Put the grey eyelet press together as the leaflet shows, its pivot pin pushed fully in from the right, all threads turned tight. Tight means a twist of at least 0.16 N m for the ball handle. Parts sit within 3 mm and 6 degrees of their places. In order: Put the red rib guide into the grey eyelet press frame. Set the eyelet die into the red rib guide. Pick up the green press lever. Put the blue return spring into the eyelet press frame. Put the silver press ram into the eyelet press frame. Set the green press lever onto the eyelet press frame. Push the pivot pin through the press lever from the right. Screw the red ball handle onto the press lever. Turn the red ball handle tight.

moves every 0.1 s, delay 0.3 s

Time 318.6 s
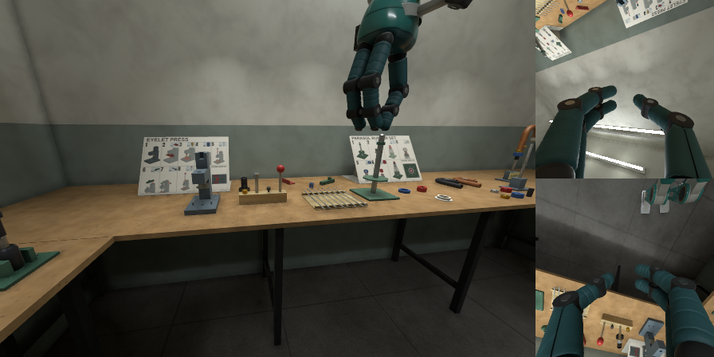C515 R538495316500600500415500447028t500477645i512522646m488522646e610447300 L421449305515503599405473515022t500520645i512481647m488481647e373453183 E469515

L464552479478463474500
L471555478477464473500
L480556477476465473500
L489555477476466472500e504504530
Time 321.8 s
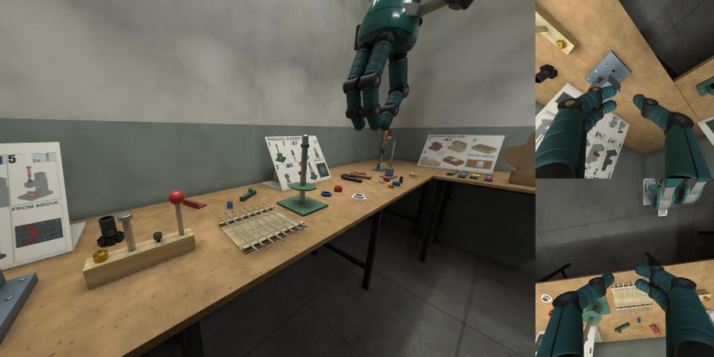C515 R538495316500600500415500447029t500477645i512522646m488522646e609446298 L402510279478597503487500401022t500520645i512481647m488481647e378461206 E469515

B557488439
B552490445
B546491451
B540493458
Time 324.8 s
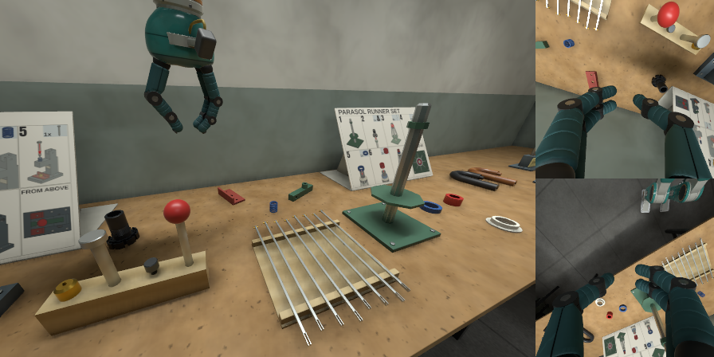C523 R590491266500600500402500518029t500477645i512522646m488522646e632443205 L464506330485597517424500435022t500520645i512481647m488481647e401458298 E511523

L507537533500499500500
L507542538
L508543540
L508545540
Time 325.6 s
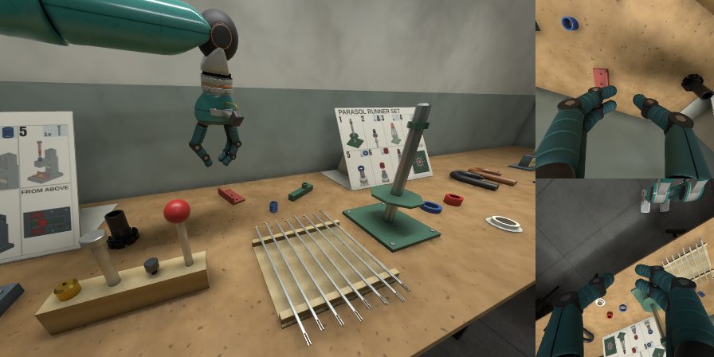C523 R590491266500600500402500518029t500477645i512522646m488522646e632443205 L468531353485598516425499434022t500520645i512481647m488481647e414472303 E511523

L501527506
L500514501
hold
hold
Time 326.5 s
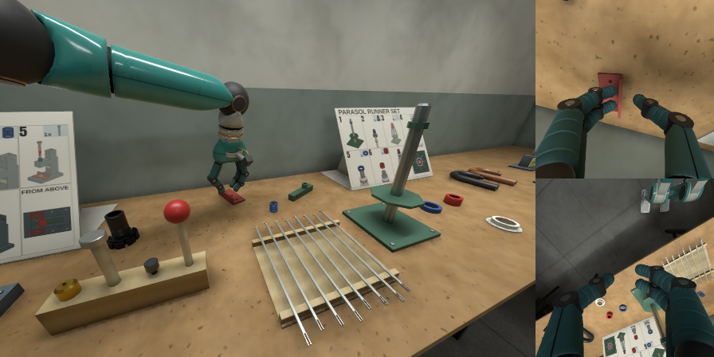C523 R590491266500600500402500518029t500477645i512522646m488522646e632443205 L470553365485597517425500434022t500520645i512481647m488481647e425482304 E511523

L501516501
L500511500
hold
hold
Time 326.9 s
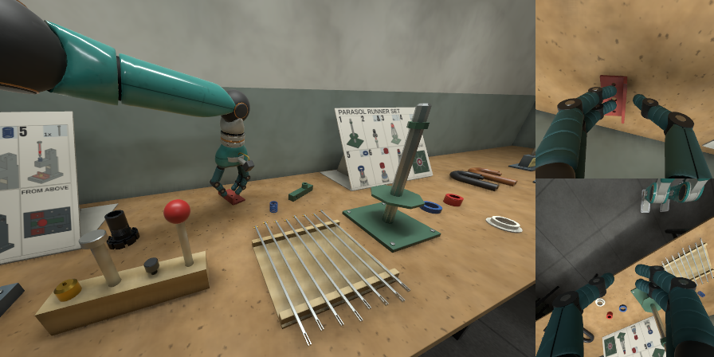C523 R590491266500600500402500518029t500477645i512522646m488522646e632443205 L471558367486597517425500434022t500520645i512481647m488481647e428485304 E511523

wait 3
L500501500
L500503500
L500504500
L500503500
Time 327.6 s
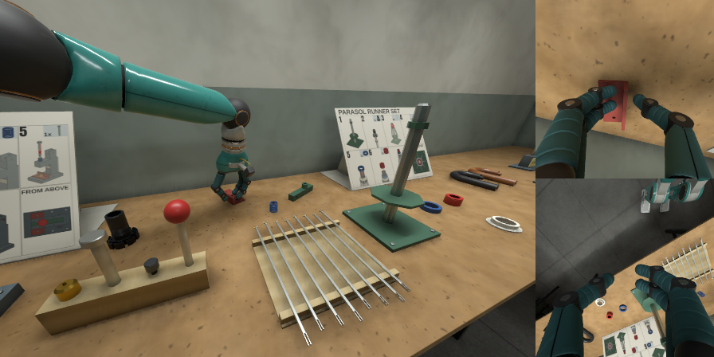C523 R590491266500600500402500518029t500477645i512522646m488522646e632443205 L471560367486597517424500434022t500520645i512481647m488481647e429487304 E511523

L500502500
Lt500496500i500505500m500505500
Lt500495500i500505500m500506500
L500500500i500505500m500506500
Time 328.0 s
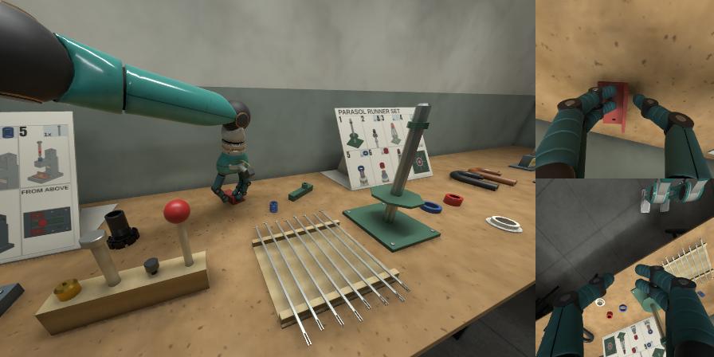C523 R590491266500600500402500518029t500477645i512522646m488522646e632443205 L471561367486597517424501434022t500520645i512481647m488481647e429487304 E511523

Lt500495500i500505500m500506500
Lt500495500i500505500m500506500
Lt500495500i500505500m500506499
Lt500495500i500505500m500506499
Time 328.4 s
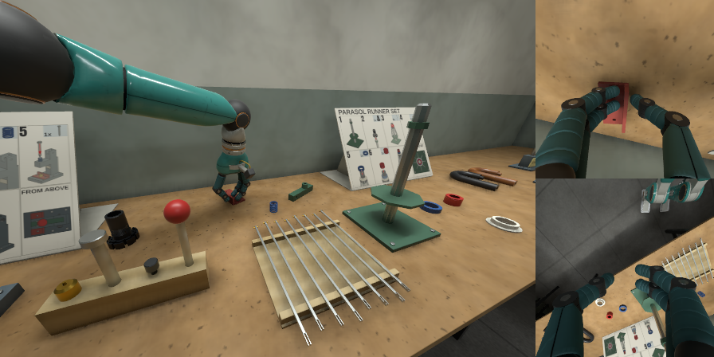C523 R590491266500600500402500518029t500477645i512522646m488522646e632443205 L471561367486597517424501434012t500516645i512486647m488487647e429487304 E511523

Lt500501500i500505500m500502500
Li500505500m500501500
Lt500491496i500505497m500507497
Lt500481491i500510494m500513493
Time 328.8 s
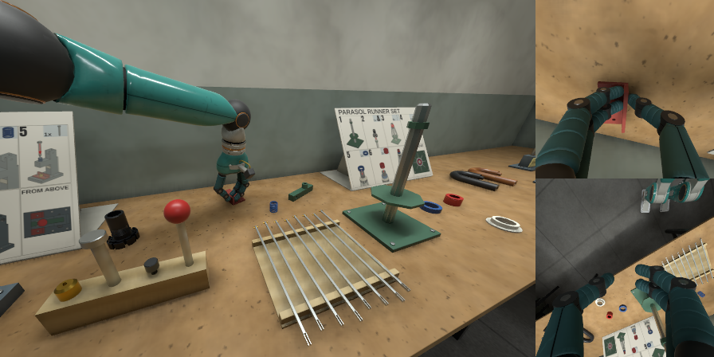C523 R590491266500600500402500518029t500477645i512522646m488522646e632443205 L471561367486597517424500434003t500512646i512491647m488492647e430487304 E511523

Lt500474486i500516491m500519490
hold
Li500517492
hold
hold
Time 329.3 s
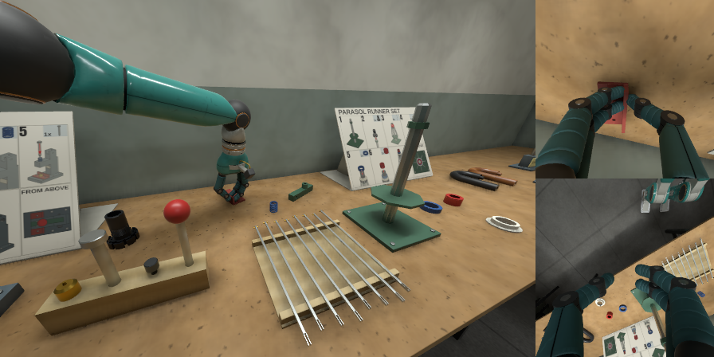C523 R590491266500600500402500518029t500477645i512522646m488522646e632443205 L471562367486597517424500434000t500510645i512493646m488493646e430487304 E511523

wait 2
L500493500
L500484500
L500472500500502500500
L499464498499506500500
L495461492497517499500t500478488i500517491
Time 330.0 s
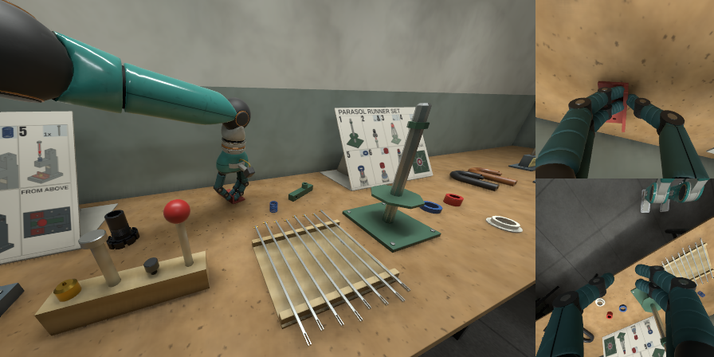C523 R590491266500600500402500518029t500477645i512522646m488522646e632443205 L471560367486597517425500434000t500510645i512493646m488493647e429487304 E511523

L492463485495530498500
L489463480494540498500
L489463478493545498500e466477492
L488462477493546498500e471477492
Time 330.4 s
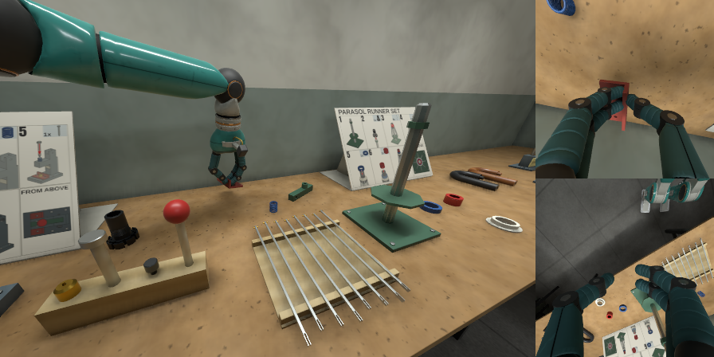C523 R590491266500600500402500518029t500477645i512522646m488522646e632443205 L470545364490598516414499449000t500509645i512492646m488492647e423480304 E511523

L488462477493547498500e474479491
L488462478494547497500e476482490
L488462478495547495500e477483489
L489461477497547493500
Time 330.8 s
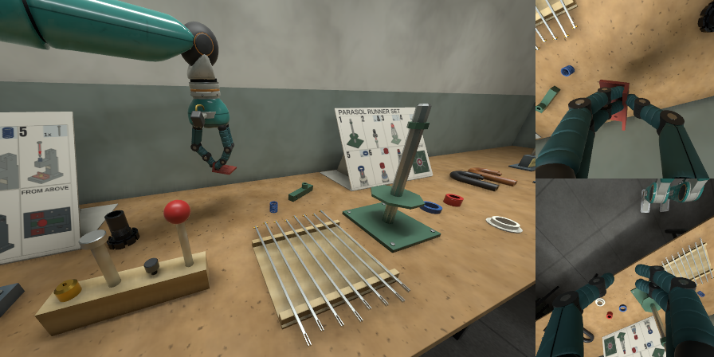C523 R590491266500600500402500518029t500477645i512522646m488522646e632443205 L465529354501600510401500513000t500509645i512492646m488492647e408471301 E511523

L488462477499547492500
L488462477501547491500
L488463478501546491500
L489465479501544491500
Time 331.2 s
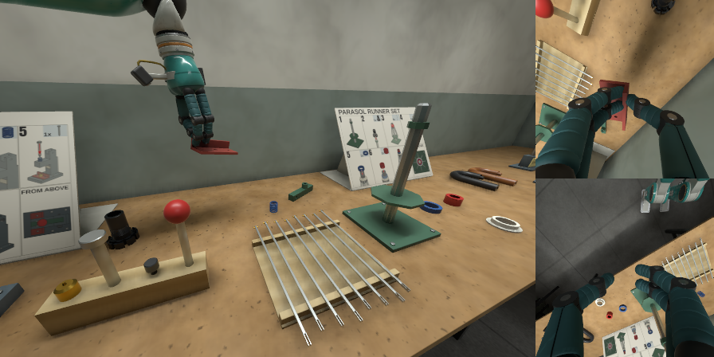C523 R590491266500600500402500518029t500477645i512522646m488522646e632443205 L461513344512599500433508574000t500509645i512492646m488492647e398463296 E511523

L491468482500539492500t500479489i500518491m500520489e491490492
L493476486500529494500
L495484491500519496500
L498493495500510497500
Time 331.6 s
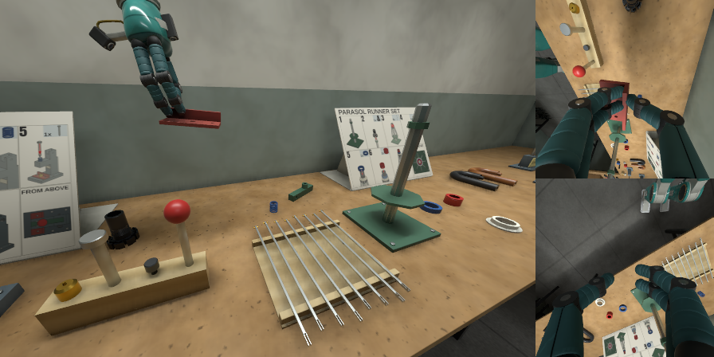C523 R590491266500600500402500518029t500477645i512522646m488522646e632443205 L456498334522597491494510599000t500509645i512492646m488492647e390459290 E511523

hold
L500499500
L500499500499500500500
hold
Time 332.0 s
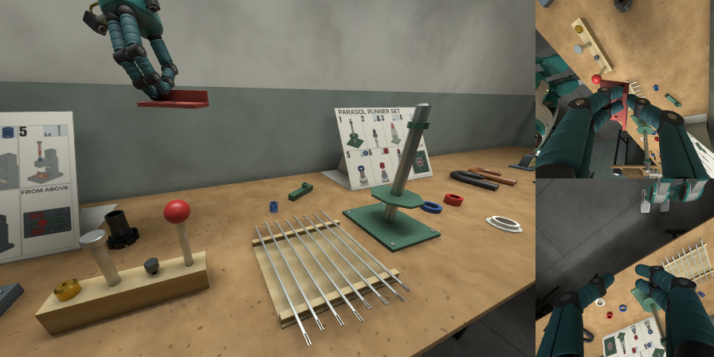C523 R590491266500600500402500518029t500477645i512522646m488522646e632443205 L454492331524596486520509598000t500509645i512492646m488492647e388457289 E511523

hold
B500500501
B496503508
B488509521
B479515536
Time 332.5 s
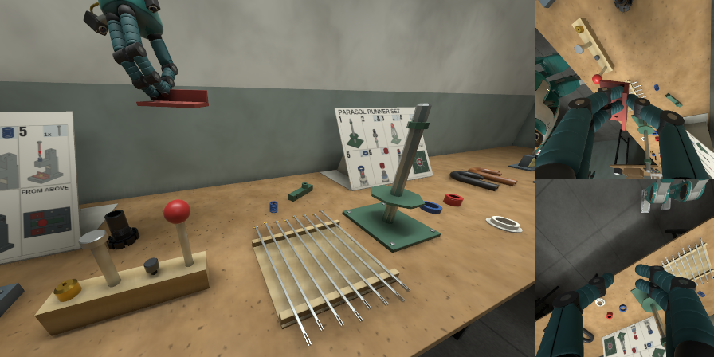C523 R590491266500600500402500518029t500477645i512522646m488522646e632443205 L454492331524596486520510598000t500509645i512492646m488492647e388457289 E511523

B470521549
B464525559
B460527567
B457528572
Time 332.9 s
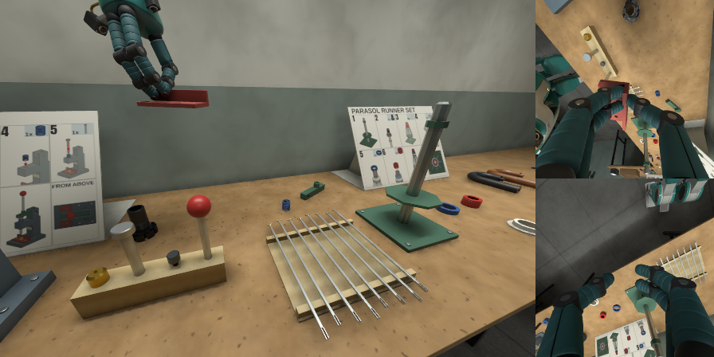C523 R590491266500600500402500518029t500477645i512522646m488522646e632442204 L454492331524596485520510598000t500509645i512492646m488492647e388457288 E511523

B456529573
B457528571
B461525565
B467522556
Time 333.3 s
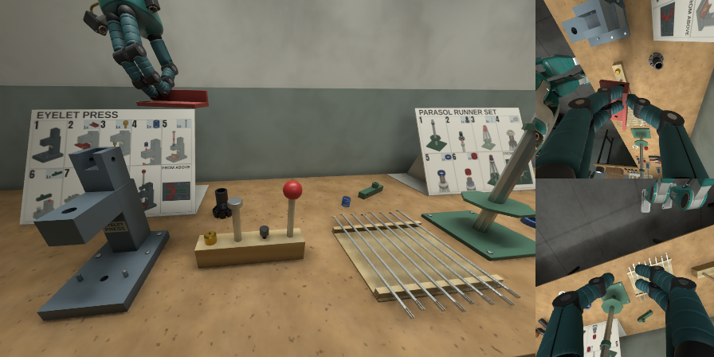C523 R590491266500600500402500518029t500477645i512522646m488522646e632443205 L454492331524596486519510598000t500509645i512492646m488492647e388457289 E511523

B474518545
B482513532
B490507517
hold
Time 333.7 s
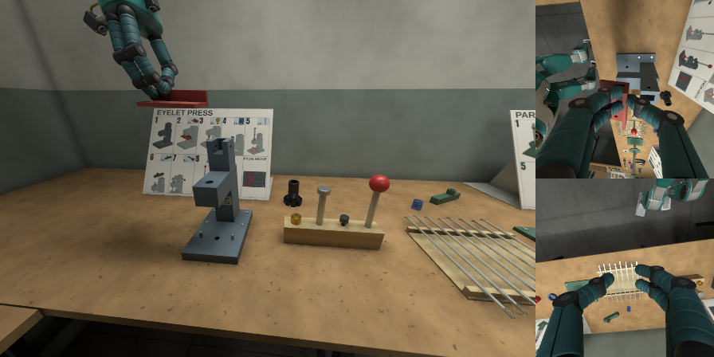C523 R590491266500600500402500518029t500477645i512522646m488522646e633443205 L454492331524596486520509598000t500509645i512492646m488492647e389457289 E511523

Lm500521488
hold
hold
hold
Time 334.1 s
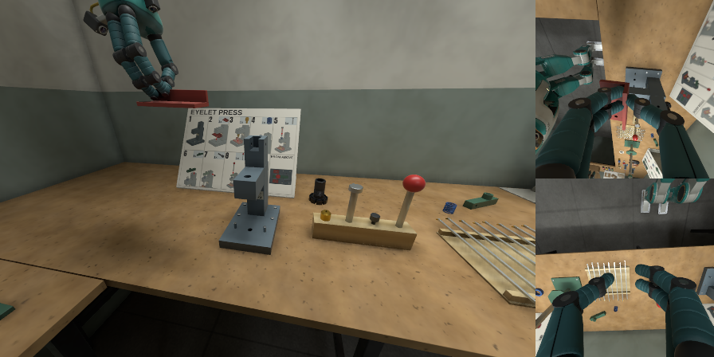C523 R590491266501600500402500518029t500477645i512522646m488522646e633443205 L454492331524596486520509598000t500509645i512492646m488492647e389457289 E511523

hold
hold
hold
R492505508504501500500 L500509500
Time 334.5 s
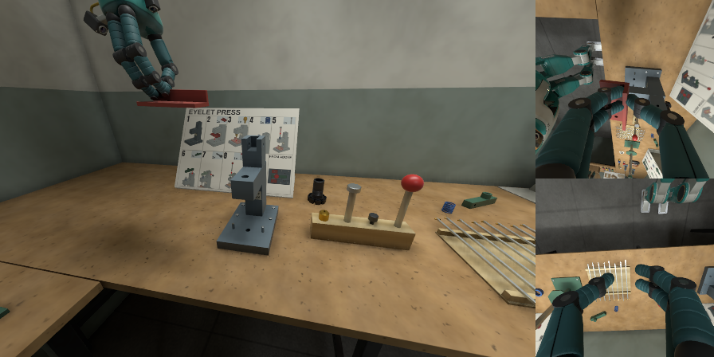C523 R590491266500600500402500518029t500477645i512522646m488522646e632443205 L454492331524596486520510598000t500509645i512492646m488492647e388457289 E511523

R483511517509503499500 L500521501499500499500
R473518527514506499500 L500536502
R465523535518507499500 L500546503498500499500
R460526540520507498500 L500554503
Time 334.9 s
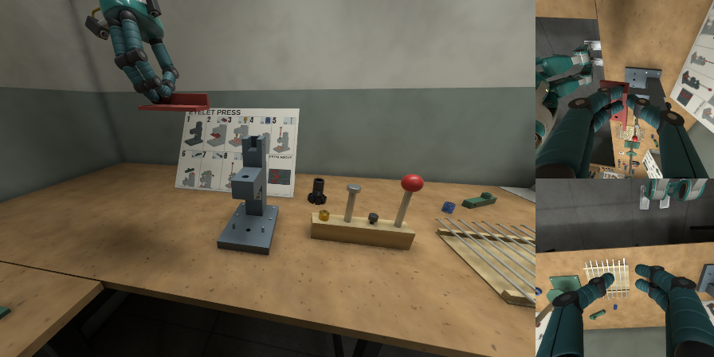C523 R588493268500600504402500519029t500477645i512522646m488522646e632443206 L454495331524596485519510598000t500509645i512492646m488492647e388458289 E511523

R458527542521508498500 L500556503498501499500e500522500
R458527542522508499500 L500557502498501499500e502522501
R458527542523508499500 L501556503e504524501
R458527541522508498500 L503551503499500499500e507524502
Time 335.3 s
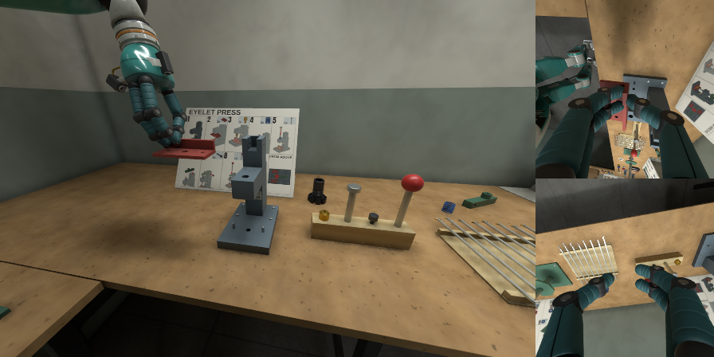C523 R573503284505595529404496529029t500477645i512522646m488522646e632454223 L454516332525595483520512597000t500509645i512492646m488492647e387466289 E511523

R457528542522508498500 L506544503e509522503
R457529542522508498500 L507533502t500480490e509517504
R458529541522508499500 L507522501
R460527540522508498500 L505510501
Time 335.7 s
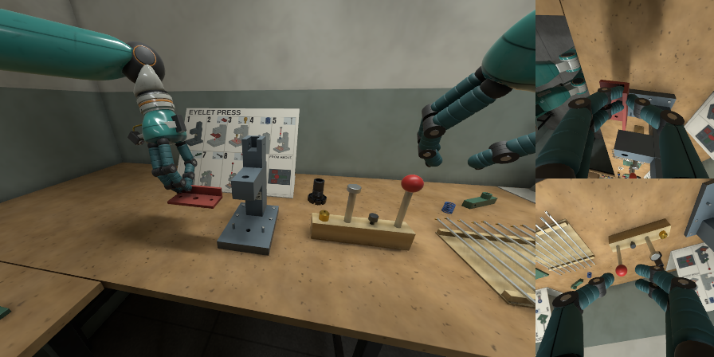C523 R555514303512581557408487537029t500477645i512522646m488522646e622472248 L455540333526595480521515597000t500509645i512492646m488492647e389477289 E511523

R462526538521507498500
R470521530516505498500
R480515520511504499500e472513510
R491507511506502499500
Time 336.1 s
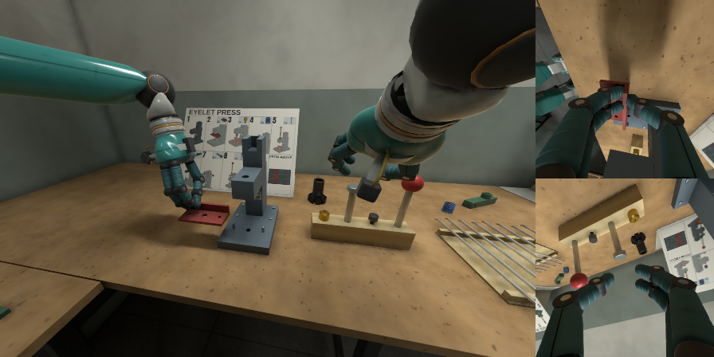C523 R537526321522560577413477543029t500477645i512522646m488522646e601491265 L458548334525595480521514597000t500509645i512493646m488492647e392482291 E511523

R498502504
hold
R501501499500500500500
hold
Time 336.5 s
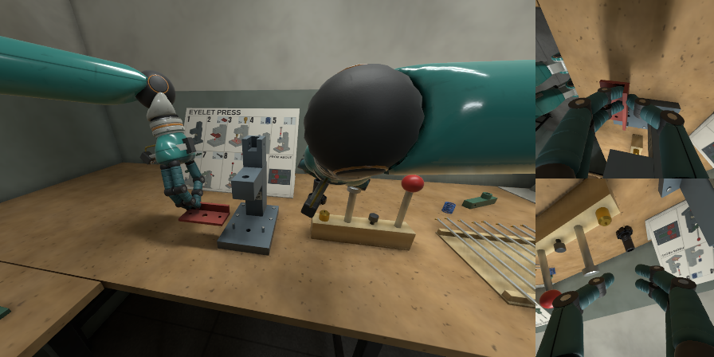C523 R529530329526548584414472543029t500477645i512522646m488522646e588497270 L458548334525595481521514597000t500509645i512493646m488492647e393482291 E511523

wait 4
R501500501
hold
hold
hold
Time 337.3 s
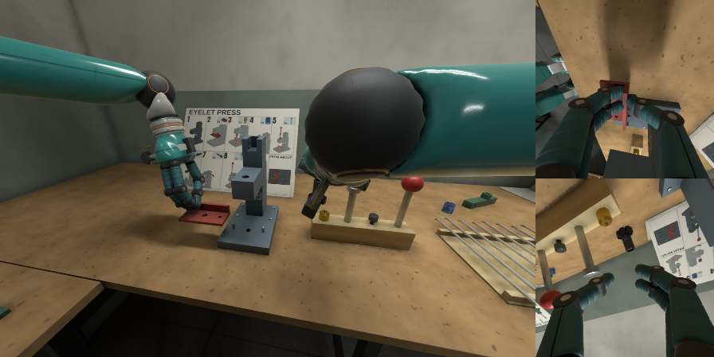C523 R530531329526548584414472543029t500477645i512522646m488522646e588498270 L458548334525595481521514597000t500509645i512493646m488492647e392482291 E511523

L509501501
L518503502
L525504503
L527505503
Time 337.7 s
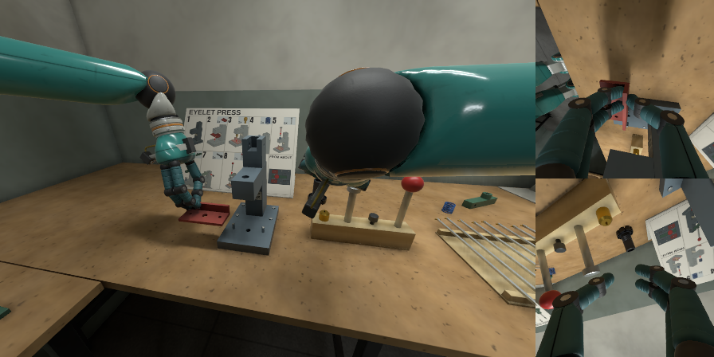C523 R530531329526548584414472543029t500477645i512522646m488522646e588497270 L458548334525595481521514597000t500509645i512493646m488492647e393482291 E511523

L527505502
L525505502500500499500
L520504501500500498500
L517503500
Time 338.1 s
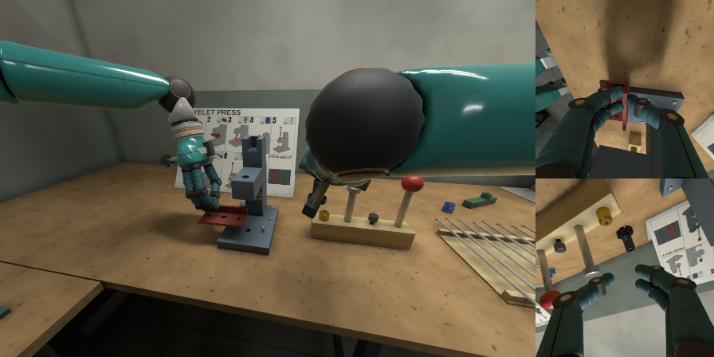C523 R530531329526548584414472543029t500477645i512522646m488522646e588497270 L469550335525595480521515597000t500509645i512493646m488492647e399485294 E511523

L514503500500499498500
L513503499500500498500
L507502500500500498500
hold
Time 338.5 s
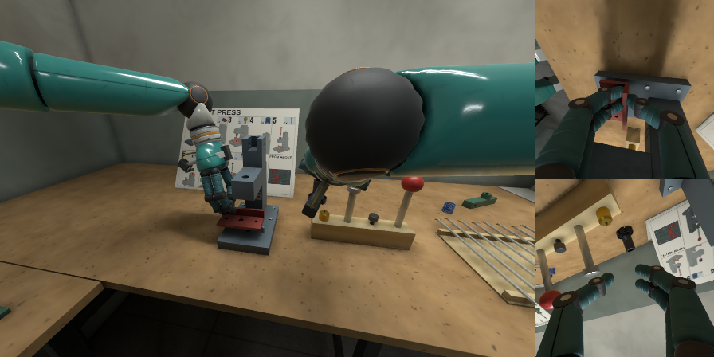C523 R530531329526548584414472543029t500477645i512522646m488522646e588497270 L478552336527594480521514597000t500509645i512493646m488492647e406488297 E511523

L500499500
hold
L500499500499500500500i500518490m500522487
hold
